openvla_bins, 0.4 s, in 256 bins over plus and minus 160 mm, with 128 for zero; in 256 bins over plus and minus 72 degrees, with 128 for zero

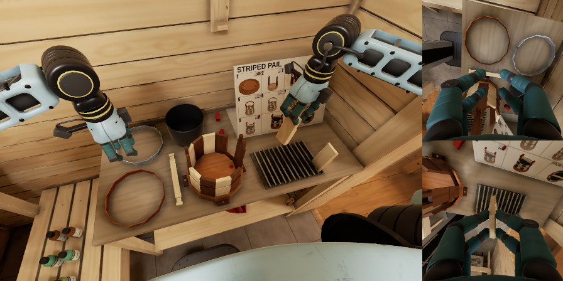R 248 -73 529, 1 58 81, 88 -39 27, 5, tips 18 -10 129, 19 10 130, -19 10 130, -19 -11 130. L -224 22 465, 0 58 81, -42 -74 53, 22, tips 19 19 131, 19 -19 131, -19 -18 131, -19 19 131. Base. Head -15 54. Camera 1462, 0 -58 -81

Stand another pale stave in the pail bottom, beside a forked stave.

53 116 110 129 118 114 0 128 128 128 128 128 128 128 128 128 128 128 128 128 128 128 128 128 128 49 128 128 128 128 128 128 128 128 128 128 128 128 128 128 128 128 128
